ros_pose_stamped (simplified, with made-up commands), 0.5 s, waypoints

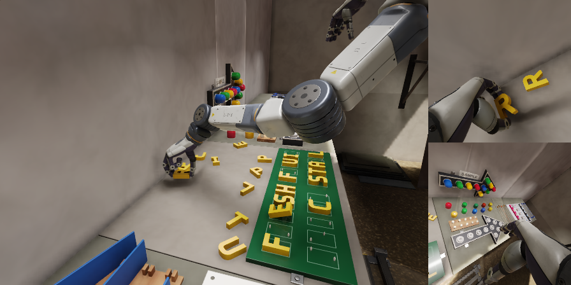R 517 59 461, 0 0 -100, 100 0 0, 96, tips 15 -12 123, 21 106 124, 4 106 125, -13 107 122, -28 104 102. L 391 720 42, 1 0 -100, -42 -91 -1, 51, tips 15 -13 124, 24 -79 125, 6 -77 125, -9 -40 60, -21 -40 54. Base. Camera -345 784 413, 91 -22 -34, -25 -97 -3
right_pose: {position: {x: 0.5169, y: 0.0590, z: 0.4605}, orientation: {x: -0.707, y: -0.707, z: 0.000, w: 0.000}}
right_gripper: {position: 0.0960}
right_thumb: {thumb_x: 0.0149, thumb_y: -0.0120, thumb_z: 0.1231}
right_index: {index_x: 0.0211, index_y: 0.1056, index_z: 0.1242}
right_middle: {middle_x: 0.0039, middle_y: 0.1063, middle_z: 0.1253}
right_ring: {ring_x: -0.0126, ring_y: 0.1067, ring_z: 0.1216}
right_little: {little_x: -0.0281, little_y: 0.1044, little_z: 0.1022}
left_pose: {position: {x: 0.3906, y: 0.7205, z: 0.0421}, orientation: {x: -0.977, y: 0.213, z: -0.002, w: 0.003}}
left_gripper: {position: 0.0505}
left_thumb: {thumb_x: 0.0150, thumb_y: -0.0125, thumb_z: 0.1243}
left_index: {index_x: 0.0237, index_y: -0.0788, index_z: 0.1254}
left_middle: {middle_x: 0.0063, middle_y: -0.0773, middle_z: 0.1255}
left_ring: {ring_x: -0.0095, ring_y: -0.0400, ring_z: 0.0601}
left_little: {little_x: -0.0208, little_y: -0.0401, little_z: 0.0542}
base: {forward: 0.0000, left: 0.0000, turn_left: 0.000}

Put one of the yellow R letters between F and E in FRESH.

right_pose: {position: {x: 0.5161, y: 0.0585, z: 0.4609}, orientation: {x: -0.707, y: -0.707, z: 0.000, w: 0.000}}
left_pose: {position: {x: 0.2889, y: 0.6585, z: 0.0623}, orientation: {x: -0.967, y: 0.255, z: -0.002, w: -0.003}}
left_gripper: {position: 0.0361}
left_thumb: {thumb_x: 0.0161, thumb_y: -0.0291, thumb_z: 0.1223}
left_index: {index_x: 0.0228, index_y: -0.0696, index_z: 0.1244}
left_middle: {middle_x: 0.0061, middle_y: -0.0693, middle_z: 0.1240}
left_ring: {ring_x: -0.0099, ring_y: -0.0405, ring_z: 0.0574}
left_little: {little_x: -0.0209, little_y: -0.0406, little_z: 0.0520}
